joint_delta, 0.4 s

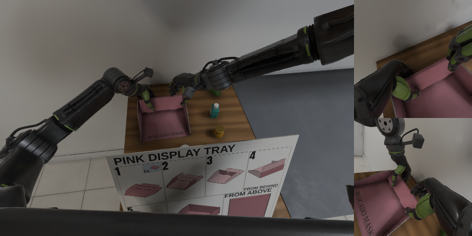R joints 111 18 -138 100 32 -10 96, 508 14 106, 2 20 -98, 71 68 15, 41, tips 15 19 124, 21 75 126, 4 75 125, -12 76 122, -27 78 109. L joints 44 35 -49 93 50 -70 57, 532 123 32, -21 -41 -89, -96 -8 26, 33, tips 15 -22 124, 21 -69 125, 4 -70 125, -12 -68 121, -28 -67 110. Torso joints 458. Base. Head 2 56. Camera 95 3 575, 56 2 -83, 3 -100 0

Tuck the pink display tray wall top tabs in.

R518444457438639522580501t500500500i500500500m500500500l500500500 L499500500500499501500498t500499500i500502499m500500500r500500500l500499500 B500500500
